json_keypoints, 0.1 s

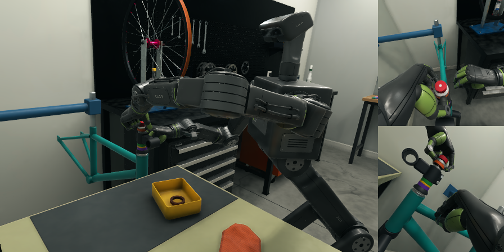R 526 -93 18, 62 36 -70, 61 33 72, 0, tips 14 41 124, 21 51 126, 4 50 125, -12 51 122, -28 53 109. L 526 -6 125, -25 -41 -88, -82 58 -3, 18, tips 17 -23 107, 17 -68 108, 6 -45 62, -10 -43 56, -22 -41 51. Base. Camera 414 896 414, -6 -96 -28, -100 4 6
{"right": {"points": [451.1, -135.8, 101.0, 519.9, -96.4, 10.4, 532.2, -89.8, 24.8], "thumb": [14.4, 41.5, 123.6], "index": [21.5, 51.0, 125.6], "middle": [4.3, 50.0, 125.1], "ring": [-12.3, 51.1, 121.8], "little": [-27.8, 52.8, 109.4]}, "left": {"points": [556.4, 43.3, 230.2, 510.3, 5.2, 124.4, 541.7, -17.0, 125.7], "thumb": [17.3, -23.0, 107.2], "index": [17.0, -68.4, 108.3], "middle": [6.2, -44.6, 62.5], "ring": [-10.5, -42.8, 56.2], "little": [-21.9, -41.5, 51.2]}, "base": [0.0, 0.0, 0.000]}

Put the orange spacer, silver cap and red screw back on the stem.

{"right": {"points": [451.1, -135.8, 101.0, 519.9, -96.3, 10.5, 532.1, -89.7, 24.8], "thumb": [14.6, 43.6, 123.0], "index": [20.7, 48.1, 124.6], "middle": [4.4, 49.4, 124.7], "ring": [-12.3, 51.2, 121.8], "little": [-27.6, 53.5, 109.4]}, "left": {"points": [556.4, 43.0, 227.1, 516.4, 0.7, 121.6, 535.8, -13.0, 122.3], "thumb": [17.3, -33.9, 102.9], "index": [19.1, -55.5, 102.4], "middle": [6.1, -44.6, 62.4], "ring": [-10.7, -43.1, 56.0], "little": [-21.3, -40.7, 51.4]}, "base": [-0.2, -0.1, 0.000]}
